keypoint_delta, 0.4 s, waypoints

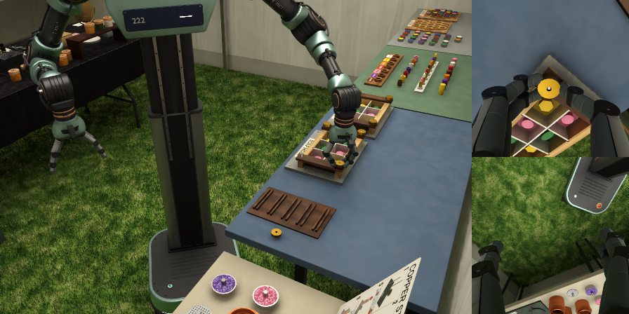R -499 689 1062, 0 100 0, 84 0 55, 126, tips 0 -75 146, 12 74 147, -12 74 147. L 318 807 1181, 1 100 0, -99 1 -11, 19, tips 0 18 144, 12 -18 146, -12 -17 145. Base. Camera 881, -2 55 84, 100 4 0

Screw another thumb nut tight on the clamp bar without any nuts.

R500500500i500500500m500500500 L500500500523499522478500478t500484494i500513496m500510497 B500500500
